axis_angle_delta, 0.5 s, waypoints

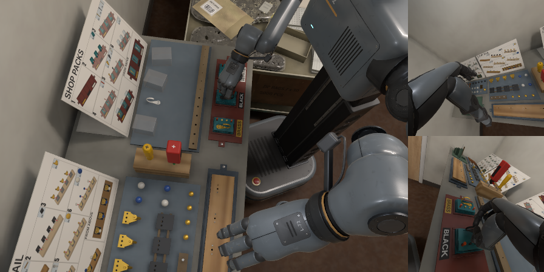R 289 -138 56, 7 15 -99, 81 56 14, 0, tips 17 38 107, 24 52 109, 6 44 68, -13 41 61. L 500 347 557, 0 0 -100, -100 0 0, 96, tips 17 13 122, 29 -106 123, 6 -107 125, -18 -107 121. Base. Camera 628 347 1097, -17 -32 -93, -94 34 6

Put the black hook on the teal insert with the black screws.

right position: 0.0 -0.4 -0.9; rotation: -0.58 -0.17 0.80 2.2; thumb: 0.0 0.1 0.0; index: 0.0 -0.2 -0.2; middle: 0.0 0.0 0.0; ring: 0.0 0.0 0.0
left position: 0.0 0.0 0.0
base: 0.0 0.0 0.0
